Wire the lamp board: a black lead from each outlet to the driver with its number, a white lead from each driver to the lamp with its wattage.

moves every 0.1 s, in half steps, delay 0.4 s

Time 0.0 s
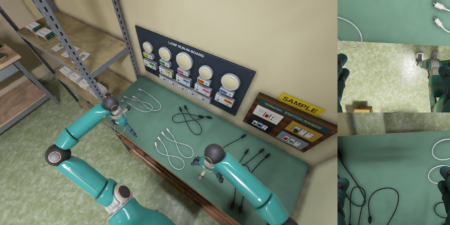C556 R529707309500600499420501560126t500425646i512574647m488574647e576662253 L423708370500600499579499439126t500575645i512426647m488426647e372662317

hold
R500496500e504506504 L500496500
R500486500e507514513 L500486500e496492502
R500472498e507510517 L500472500e494484504
R498460498e503500516 L498460500e494474504
R498450500e499490516 L498450498e496470506
R500448500500500498500e495484514 L500448498500500500500e496470506
R500456500e495480508 L500454500e496470506
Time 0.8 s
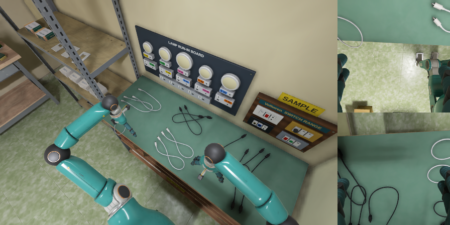C556 R529704309500600500420501560126t500425646i512574647m488574647e577664255 L423704370500600499579499439126t500575645i512426647m488426647e372660318

R500460500e498476504 L500460500502500500500e496470506
R500458500e496474502 L500460500e496470506
R500458498e496474502 L500458500e496470506
R500460500502500500500e496472502 L500460500e495470508
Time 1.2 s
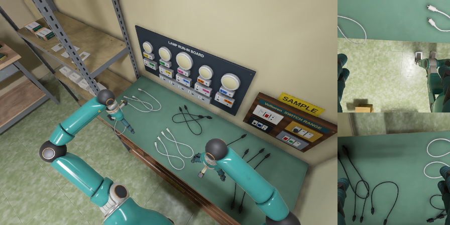C556 R529693309501600500420501560126t500425646i512574647m488574647e576660257 L423693370501600500579499439126t500575645i512426647m488426647e371653319

R500456500e494470500 L500456500e495470510
R500460500e492468499 L500458500500500498500e495472510
R498462500e492470499 L500462500e495476512
R500462500e490472499 L500462500500500500500e495482518
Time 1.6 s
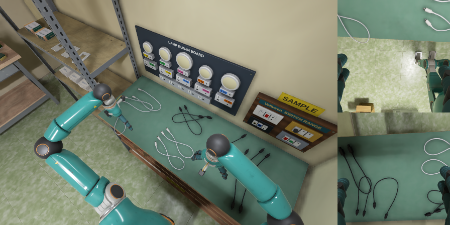C556 R529683309501600501420500560126t500425646i512574647m488574647e575654258 L423684370501600501579500439126t500575645i512426647m488426647e370646320

R502464500e490472499 L502464500e496502534
R502474500498500500500e490478497 L502472502498500502500e498536552
R502486502e492488497 L502486504e503532544
R502502504498500502500e496502502 L504500504
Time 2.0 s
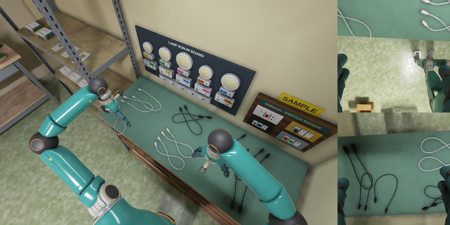C556 R529674309501600501420500560126t500425646i512574647m488574647e573647258 L423674370501600501579499439126t500575645i512426647m488426647e369641323

Re500510504 L500506500498500502500
hold
R498494500
hold
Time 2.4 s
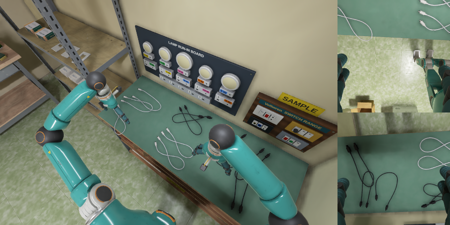C556 R529671309500600500420500560126t500425646i512574647m488574647e572645257 L423671371501600500579499439126t500575645i512426647m488426647e369645331

hold
B502503500
B506509500
B511516500
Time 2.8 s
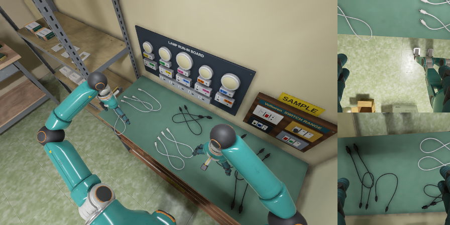C556 R529671309500600500420500560126t500425646i512574647m488574647e572646258 L423671370500600499579499439126t500575645i512426647m488426647e369646331

B515522500
B519527500
L500500502 B521531500
B522533500
